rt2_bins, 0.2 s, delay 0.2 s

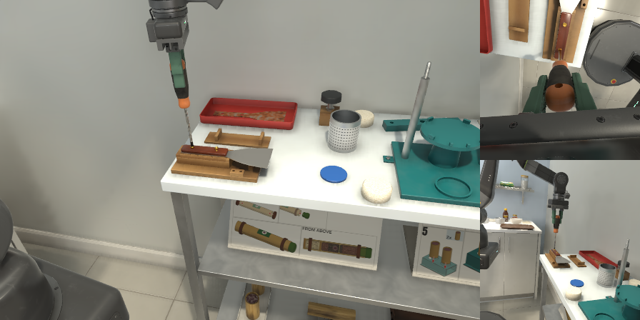R 521 -55 216, 0 -1 -100, -91 -42 0, 31. Base. Camera -61 -446 492, 74 34 -58, 39 -92 -5

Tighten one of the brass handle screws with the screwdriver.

0 128 128 130 128 128 128 205 128 128 128
